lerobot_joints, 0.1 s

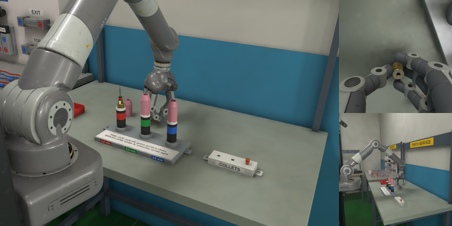R joints -16 42 1 90 -14 61 -161, 625 179 35, -7 2 -100, -93 35 7, 16, tips 0 -16 175, 30 6 175, 0 23 180, -30 7 175. Torso joints 716. Camera -243 -601 570, 70 58 -41, 65 -76 3
{"j1.pos": -15.6, "j2.pos": 42.0, "j3.pos": 1.1, "j4.pos": 89.6, "j5.pos": -14.1, "j6.pos": 60.7, "j7.pos": -160.7, "grip.pos": 10, "thumb_x.pos": 0.0, "thumb_y.pos": -15.9, "thumb_z.pos": 175.5, "index_x.pos": 30.3, "index_y.pos": 5.9, "index_z.pos": 175.0, "middle_x.pos": 0.0, "middle_y.pos": 23.0, "middle_z.pos": 179.9, "ring_x.pos": -30.3, "ring_y.pos": 7.1, "ring_z.pos": 175.0, "t1.pos": 715.9}

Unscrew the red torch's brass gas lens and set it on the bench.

{"j1.pos": -15.5, "j2.pos": 42.4, "j3.pos": 1.3, "j4.pos": 90.0, "j5.pos": -13.8, "j6.pos": 59.5, "j7.pos": -160.2, "grip.pos": 0, "thumb_x.pos": 0.0, "thumb_y.pos": -5.5, "thumb_z.pos": 171.1, "index_x.pos": 30.3, "index_y.pos": 6.0, "index_z.pos": 174.9, "middle_x.pos": 0.0, "middle_y.pos": 3.8, "middle_z.pos": 172.9, "ring_x.pos": -30.3, "ring_y.pos": 6.8, "ring_z.pos": 174.9, "t1.pos": 715.9}
